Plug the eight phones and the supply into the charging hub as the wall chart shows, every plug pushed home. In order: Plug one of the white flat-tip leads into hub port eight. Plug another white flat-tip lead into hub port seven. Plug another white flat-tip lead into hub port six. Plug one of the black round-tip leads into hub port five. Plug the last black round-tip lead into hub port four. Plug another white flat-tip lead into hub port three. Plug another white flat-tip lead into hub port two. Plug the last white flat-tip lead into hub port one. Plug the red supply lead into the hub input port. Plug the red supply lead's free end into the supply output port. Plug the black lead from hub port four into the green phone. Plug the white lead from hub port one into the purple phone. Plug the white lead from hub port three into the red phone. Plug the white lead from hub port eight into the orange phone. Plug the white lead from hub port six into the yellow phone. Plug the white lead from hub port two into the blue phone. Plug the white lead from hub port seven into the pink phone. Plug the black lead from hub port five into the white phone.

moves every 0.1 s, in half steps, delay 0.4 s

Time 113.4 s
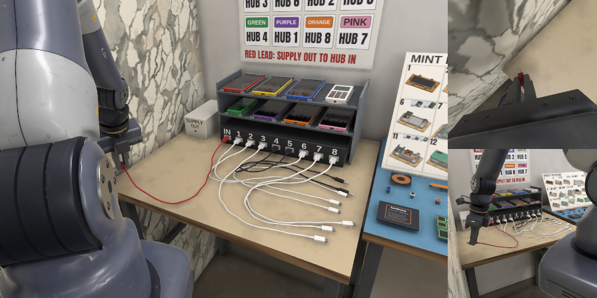C529 R426602420485595527587500550010e444473363

R546502567501536498500
R547504565503536499500
R546508567503536499500
R547510565500536500500
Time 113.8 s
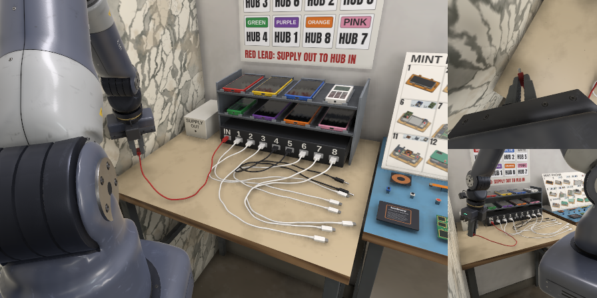C529 R435601434492595529597501524010e447477368

R546510567500536500500
R545512564501536498500
R545514564501536498500
R545516562502536501500
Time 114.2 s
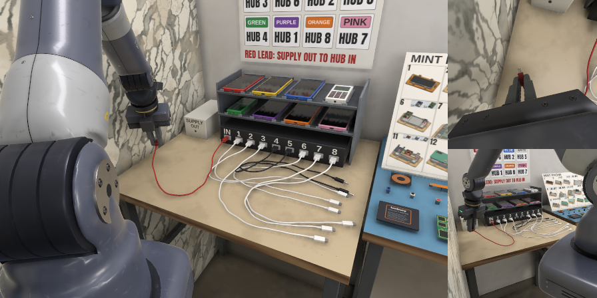C529 R444603447500595531600500501010e449482374

R542522558502534501500
R538528553501534498500
R528528542501526498500
R522522532503516499500
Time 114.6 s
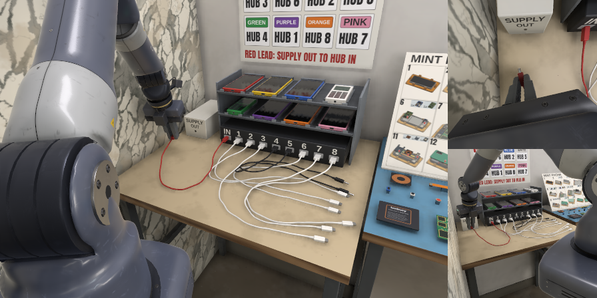C529 R453606462508595529597500474010e451491382

R515510519502508501500
R508502511
R503498506500500500500
R503498504
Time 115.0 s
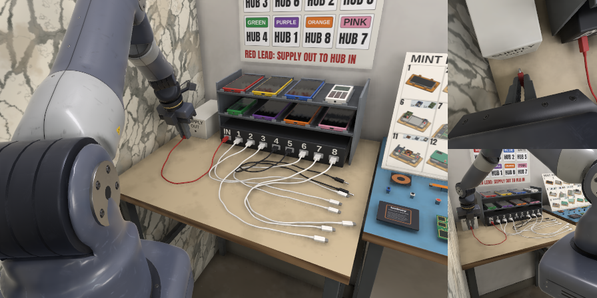C529 R461613474515595527588500453010e454505391

hold
hold
hold
R504498505
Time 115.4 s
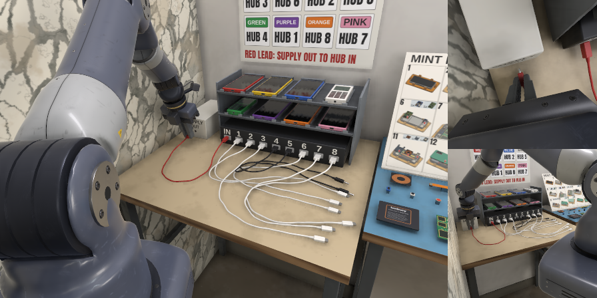C529 R462613476515595527587500452010e454507392

R510498512
R510498512
R507498508
R505498507
R506498510
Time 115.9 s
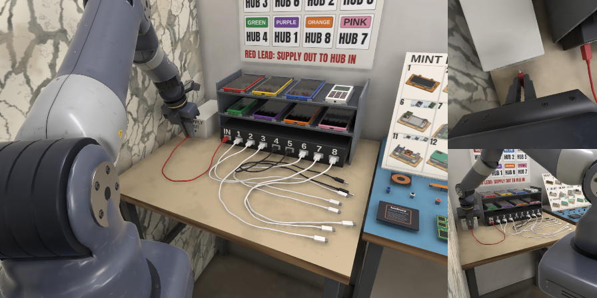C529 R463613477515595527588500452010e454508392

R508498511
R509498514
R510498516
R510498516
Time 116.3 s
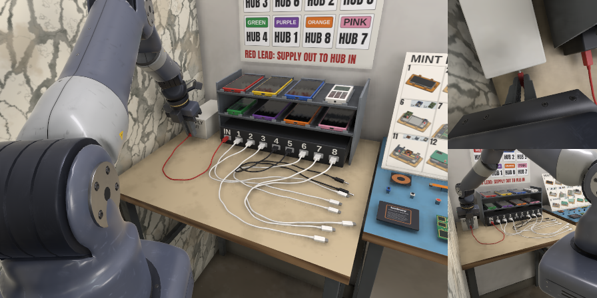C529 R464613479515595527588500452010e455510393

R509498514
hold
R505498507
R502498501
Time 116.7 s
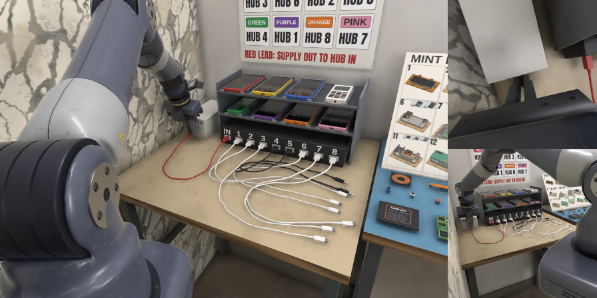C529 R465613480515596525587500452010e456512394

R501498498
hold
hold
R501498498
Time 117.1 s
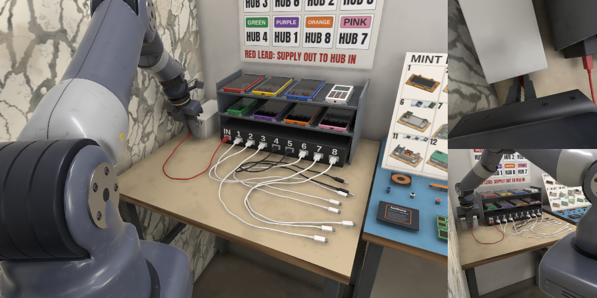C529 R465613480515595526588500452010e456512394

hold
hold
R501498498500500500514
R501498498500500500509
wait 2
R497488492
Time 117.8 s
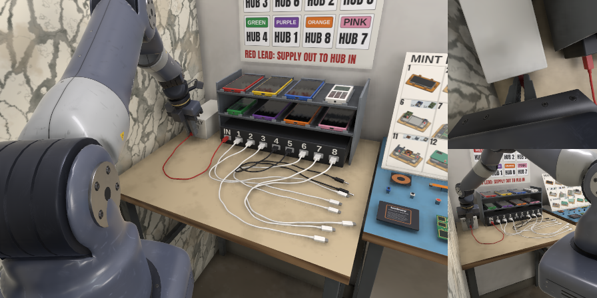C529 R465613480515595527588500452010e456511393

R491468482500504500500
R492450469501512498500
R495444454501524498500
R511452445501532498505
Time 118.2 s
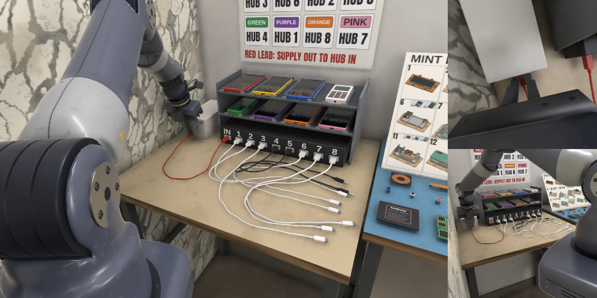C529 R465613480515595527588500452019e456511393

R540472440499536497500
R566488435499536497500
R574496435500536496500
R578498432500536496500
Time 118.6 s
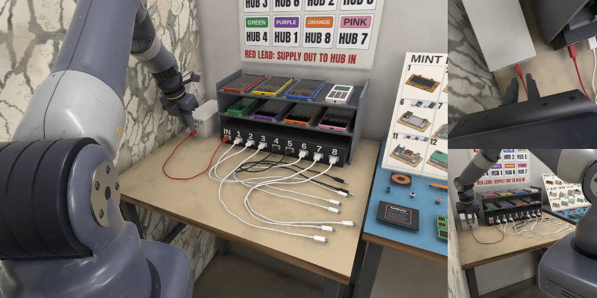C529 R463604474518595526583500444019e454501388

R577500434501536498500
R579500435501536498500
R580500438500536496500
R581500441500536496500
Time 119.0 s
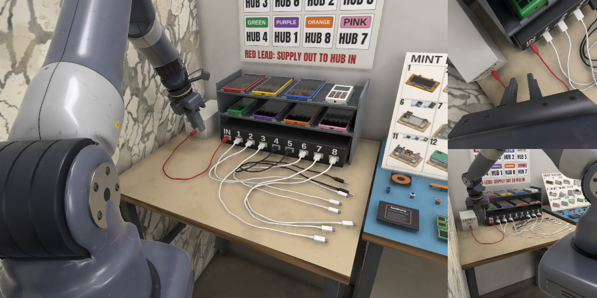C529 R477600459527594519562498422024e459491382

R583500440500536496500
R581502443499536497500
R582504446499536497500
R585504450500536496500
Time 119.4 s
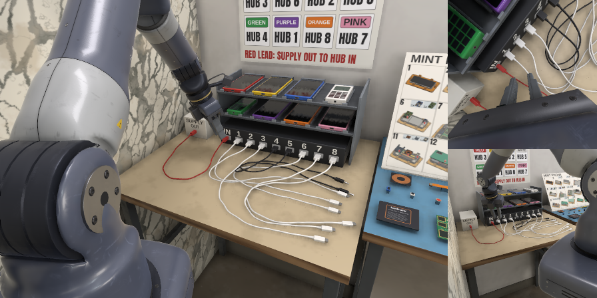C529 R492601447533594513542498409024e465488379

R586504452500536496500
R587504455502534496500
R588504458502534496500
R591504460500536496500
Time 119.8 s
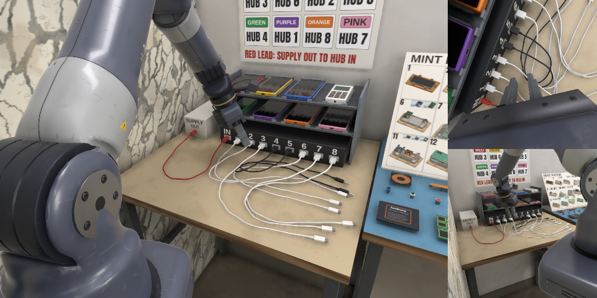C529 R513602434537593502512497401024e476488376

R590506461499536497500
R589506463499536497500
R589506463500536496500
R589508463502536496500
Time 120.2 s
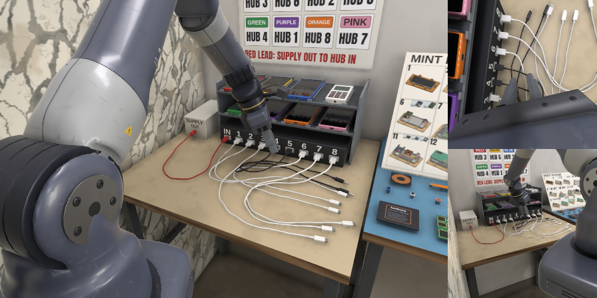C529 R529603426538592494489498401024e483489374

R583512462502534496500
R568520465500528496500
R546526472499520497500
R525522482501512498500
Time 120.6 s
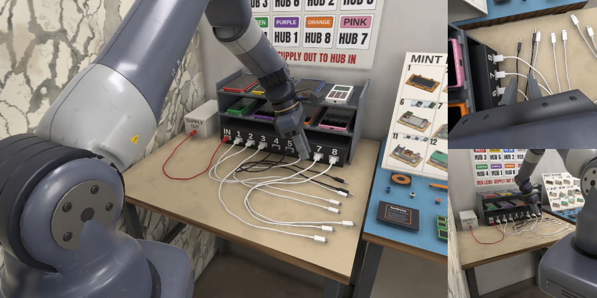C529 R552605417537591482459499409024e497498373

R513514489
R505504496
R502500496
hold
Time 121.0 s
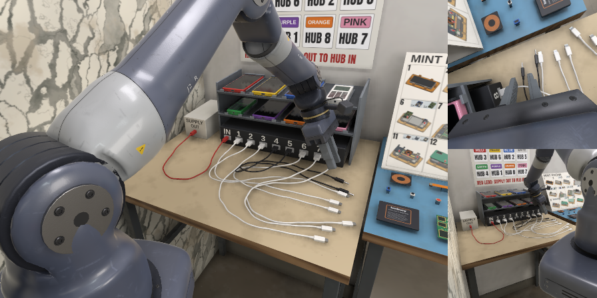C529 R564609411534591476443499418024e504504373

R499500497
hold
hold
hold
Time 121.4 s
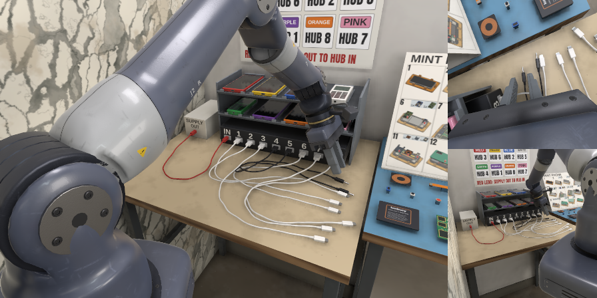C529 R566611410534591475441500419024e505505372

hold
hold
R498498499
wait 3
R499512497500500500496
R502524496
R502526496
R499522497
R499518497
